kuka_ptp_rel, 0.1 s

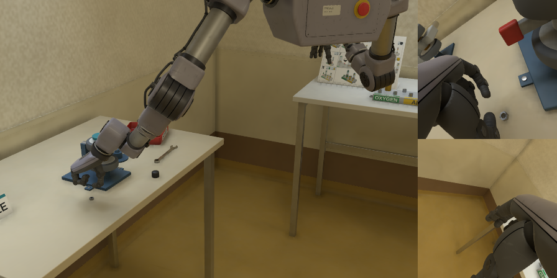R joints 15 17 115 15 -92 7, 522 -339 325, 0 0 -100, 100 0 0, 96, tips 15 -12 123, 26 105 124, 5 106 125, -16 106 122, -40 102 103. L joints -28 39 77 -4 -37 86, 253 632 43, 0 0 -100, -49 -87 0, 11, tips 16 -28 109, 23 -65 109, 5 -44 74, -11 -40 66, -27 -38 60. Torso joints 653. Base. Camera -1126 723 737, 88 -31 -37, -33 -94 0

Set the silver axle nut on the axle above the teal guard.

L: PTP_REL {A1 0.54, A2 -0.44, A3 -1.18, A4 -0.34, A5 0.76, A6 -0.22}
L: GRIP(11.3)
